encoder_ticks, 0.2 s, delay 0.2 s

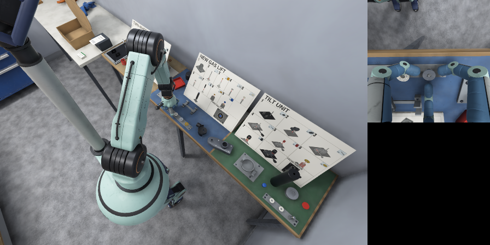R joints -33 43 114 -14 18 -14, 348 245 14, 0 -1 -100, 50 86 -1, 37, tips 0 -26 132, 23 13 133, -23 13 132. Torso joints 284. Base. Camera 19 -291 936, 31 39 -87, 73 -68 -4
1675,2541,3340,1892,2250,1888,37,0,-26,132,23,13,133,-23,13,132,284,0,0,2048

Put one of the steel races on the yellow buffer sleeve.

1675,2541,3341,1891,2249,1889,28,0,-22,132,19,11,133,-19,11,132,284,0,0,2048
